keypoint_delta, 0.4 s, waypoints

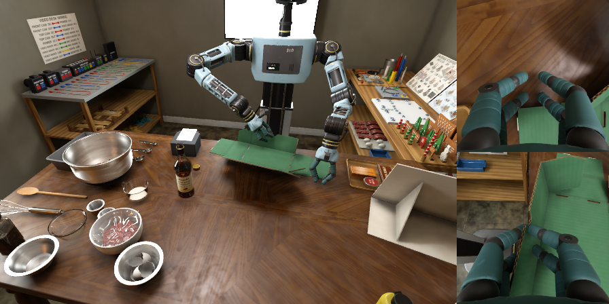R 195 639 1061, 66 73 -16, -19 -3 -98, 0, tips 18 -11 132, 19 0 127, -19 5 129, -19 -8 131. L 368 658 766, -17 93 -33, -90 -1 44, 14, tips 19 15 131, 19 -15 131, -19 -15 131, -19 14 131. Base. Camera 1581, -1 56 83, 100 1 0

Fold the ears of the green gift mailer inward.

R501502498501499500501500500t501525487i500479486m500472482r500530481 L510515516502499497503499499t500501500i500500500m500500500r500500500 B500500500
